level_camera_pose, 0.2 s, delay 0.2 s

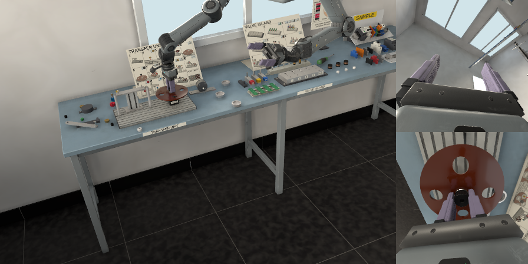R -233 939 1901, 0 100 0, -47 0 88, 30. L 197 630 1541, -82 -28 -50, 37 40 -84, 94. Base. Camera 1871, -5 55 84, 100 9 0
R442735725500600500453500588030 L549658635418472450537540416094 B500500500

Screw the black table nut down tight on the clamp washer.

R442734725500600500455500589045
